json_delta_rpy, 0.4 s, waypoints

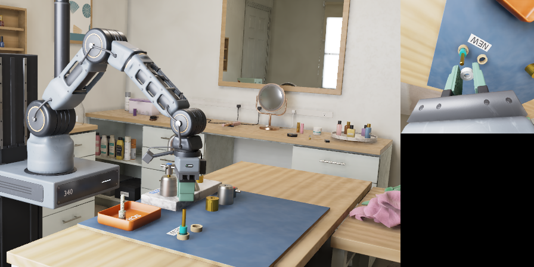R 570 -32 123, 0 0 -100, -61 79 0, 24. Base. Camera 1169 -1075 470, -47 87 -15, 87 48 5

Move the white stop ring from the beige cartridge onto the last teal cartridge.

{"arm": {"position": {"x": 4.1, "y": -16.7, "z": -8.6}, "rotation": {"roll": -0.1, "pitch": -0.2, "yaw": 0.0}, "grip": 0.20}}
